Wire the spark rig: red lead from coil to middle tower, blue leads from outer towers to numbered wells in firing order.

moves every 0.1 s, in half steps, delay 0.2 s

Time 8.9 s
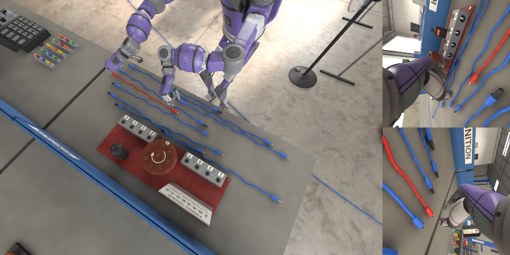C567 R378703427442571540443500418013t515526624i516565625m506544574r490540565e447650495 L473695364553576462559499581014t515474624i515433625m506456574r490460566e534644387

Rt500504499i500496499m500500499r500500499 L493526500t500501500i500498500m500500501
Rt499495502i499506502m500500502r500500501
Rm500500501r500500501 L500500500502500501500
Li499499501
hold
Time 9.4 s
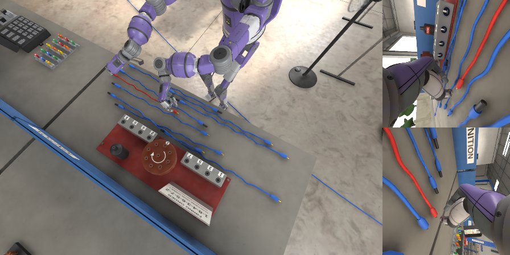C567 R378705427442571540443500418010t515529624i515564625m506544574r490540565e447651495 L471705364558570459557500582012t515472624i516434625m506456574r490460566e528650392

R500502500i500501500 L500502500
R497518500 L500518503500496500500
R493536502499498502500 L499536504500494500500
R495540504 L496540505
R496534502 L499534502
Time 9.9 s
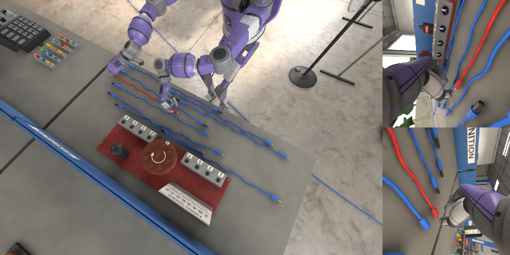C567 R377708427442571540443500418012t515528625i515566625m506544574r490540566e448653494 L471708364559571461555500583012t515472624i515434626m506456574r490460566e527652393

R500524500 L500524500
R501520498 L502520501
L500510500
hold
hold
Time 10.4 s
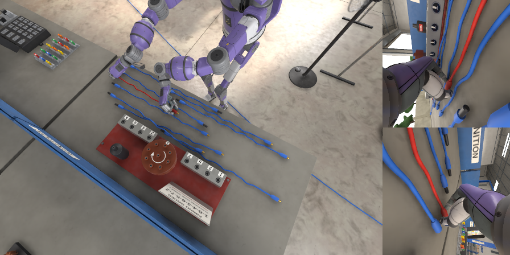C567 R377714427441571539444499417012t514528625i515566625m506544574r490540566e450656492 L470714365559570461555500584013t515473624i515434626m506456574r490460566e526655395

R500500500 L500504500t500503501i500497500
R498498499 L500502500t501510501i501490500
R498496499t502499500 Lt501512500i501488499
Lt501511500i501488499
Rt500500499 Lt501507500i500491500
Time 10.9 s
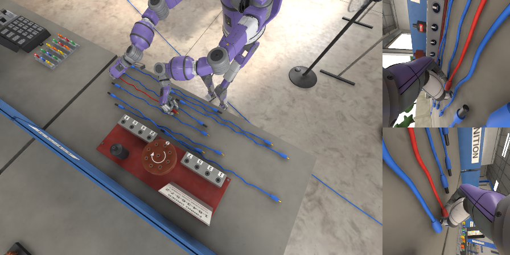C567 R377714427441571539444499417012t515528625i515566625m506544574r490540566e450656492 L470714365559570461555500584023t514480625i515428625m506456575r490460566e526655395

hold
Rt499500500
Lt502500500i501499500
Lt502499500i501501500
Lt502498500
Lt502500500i501499501
L500500500t500494500i500505501
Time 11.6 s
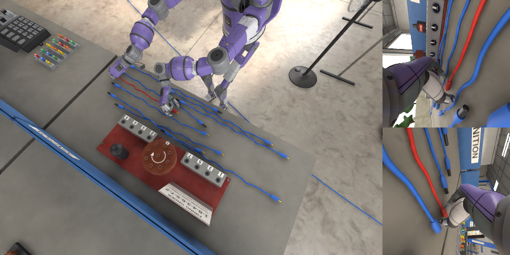C567 R377714427441571539444499417013t515527624i515566625m506544574r490540566e450656492 L470714365559571461555500583032t516485624i515421625m506456575r490460566e526655395

L500496500t499489500i500511500
L501494498t499488500i500512500
Lt500497499i500504499
Lt501489497i501511497m500500498r500500498
Lt500498500i500503500m499500500r500500501
L500504500t500493499i501508499m500500499r500500499
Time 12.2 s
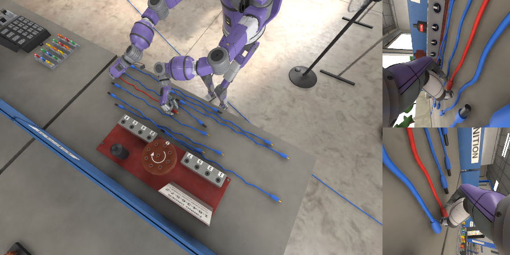C567 R377714427441571539444499417013t515527624i515566625m506544574r490540566e450656492 L470713365559571461555500583015t515474624i515432625m506456574r490460565e527654395

L500510500t501487497i502513497m500500497r500499498
L500512500t500499500i500501500m500500501r500500501
Lt500506502i499494502
Lt500507502i498493502
L502502501i499493501
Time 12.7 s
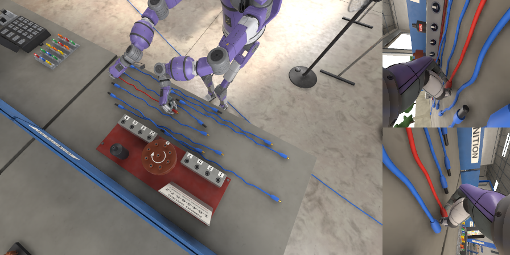C567 R377714427441571539443499417013t515527624i515566625m506544574r490540566e450656492 L470714365559571461555500583007t515469624i516438624m506457574r490460566e526655395

Li499495501
hold
L500500500
L500498500t501501500e497492498
L500496500i499500500
Lt501499500i500501500
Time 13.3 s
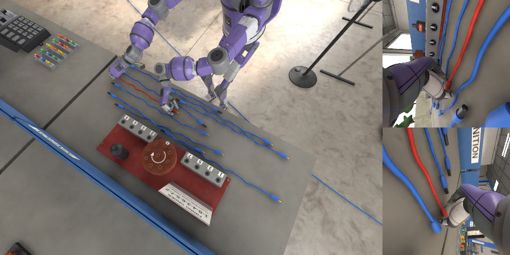C567 R377714427441571539444499417013t515527624i515566625m506544574r490540566e450656492 L470714365559571461555500583015t515474625i515432626m506457575r490460566e526655395

Lt500499500i500502500
Li501502499
Rt500501500i500499500 Lt500498499i501504499
R500502500t500505500i500495500 Lt500494500i501507500
Rt500505500 L500502500i500505500
R500502500t500505500i500495500 Li500505500
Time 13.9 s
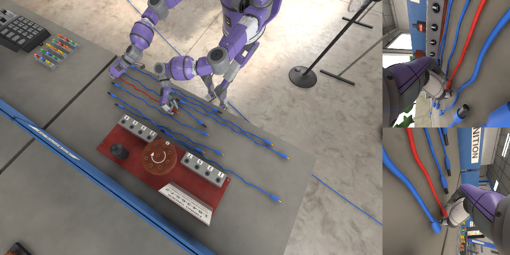C567 R377714427441571539443499418011t515529624i515565626m506544574r490540566e450656493 L470714365559571461555500583010t515471624i516436626m506457574r490460566e526654395

Rt500505500i500494500 Lt500495500i501506500
Rt500501500i500498500 Lt500495499i500506499r500500499
Rt501507497i502492497m500500499r500500499 Lt501489496i502512496m500500497r500500497
Rt502514495i503486494m500500497r500500497 Lt502482493i503518492
Rt502519493i503482493 Lt502481493i503518492m500500497r500500497
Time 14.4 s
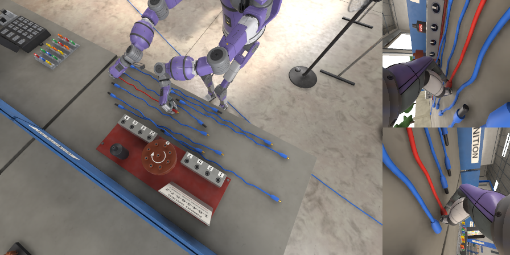C567 R377714427441571539444499417005t515532625i516560626m506544574r490540566e450656492 L470714365559571461555500583004t515467625i516441626m506457574r490460565e526654395

Rm500500497r500500497 Lt502480493i503519493m500500497r500500497
Rm500500497r500500497 Lm500500497r500500497
Rm500500497 Lm500500497r500500497
Rm500500497r500500497 Lm500500497r500500497
hold
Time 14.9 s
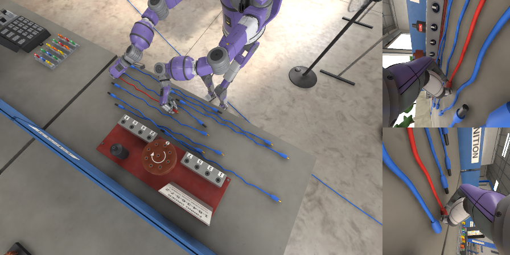C567 R377714427441571539443499417003t515533624i516559625m506544569r490540561e450656493 L470714365559571461555500583003t515467624i516441626m506456569r490460560e526654395

Rm500500497r500501497 Lm500500497r500499498
hold
Lm500500497r500499498
Rm500500497r500501498
R503478500497502498500t503523492i504478491 L497478500504500505500t503475491i504523490m500499498r500499499
R505444496490504493500t503524491i504477490e476466522 L496444502507500510500t503474490i504525489m500499498r500498499
R506416495484506488500t503525490i504476489m500501498r500501499e470452530 L493416502510500517500
R511412496484506485500m500501499 L492410507511500518500i505525488
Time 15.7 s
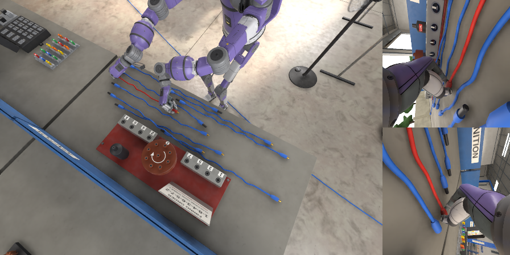C567 R377711427443572539443499418003t515534624i516559625m506544564r490542556e448653495 L470711365558572462555500583003t515466624i516441626m506455564r490458556e528652393

R516414499480508483500 L494414508514500521500
R522418504477510480500t507523491 L496420512516500525500
R532432514471512476500 L502434517520498530500t506474490e544472471
R548442523464514471500 L508440523524498538500e557478467
R560452533458516466500 L513452530529500544500
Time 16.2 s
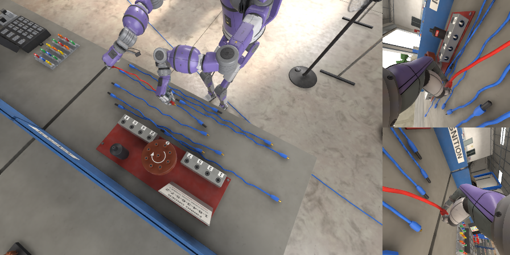C567 R382691426456585528437493423002t512535623i520559626m506545563r490543556e442644505 L468691368543586472555500583003t514466624i516442625m506455563r490457556e537643385

R573458539453518463500t509523491 L516458535533500550500
R576464542453520460500e488508596 L517466538535500551500
R577468545451520459500e494510598 L517468538536500552500
R578470546451520459500e501514598 L520470537536500552500
R581472545451520459500e509518599 L520470537535500554500
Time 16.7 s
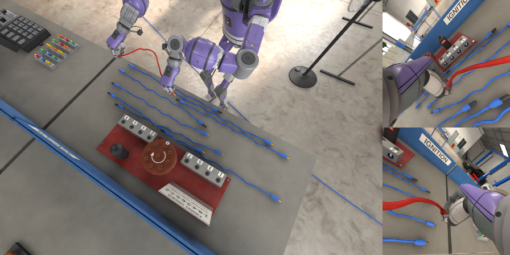C567 R400679434486599495423486438002t515535624i520559626m506545563r490543556e438645528 L470680377504600498555500583003t515467624i516442625m506455563r490457556e557644377

R579472544451520459500 L519470539533500552500
R579474544449518457500 L517472538533500552500
R579474544449518457500 L515474536533502552500e594508508
R581476543451520459500t506524490i501475488 L517476538536502552500
R562482531464514468500 L514480528527500540500
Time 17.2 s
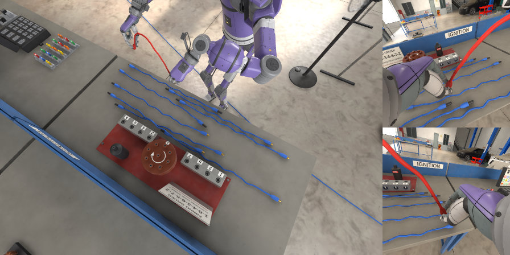C567 R421671444515587453410492457003t517534624i520559626m506545563r490543556e443649554 L473671388459587527555501583003t515467625i516442625m506455563r490457556e581648377

R534494515480506483500 L508492513514500521500
R506498502i504477490
hold
Rt499524490 L500500500
hold
